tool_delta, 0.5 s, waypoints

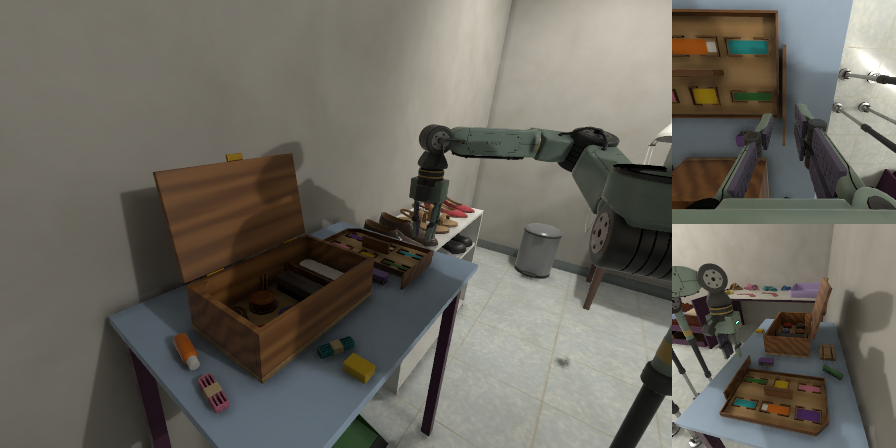R 248 321 792, 0 100 -1, 79 -1 -61, 28. Base. Camera 456, 1 36 93, 100 -3 0

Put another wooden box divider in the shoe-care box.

R498500586501500501499 B500500500
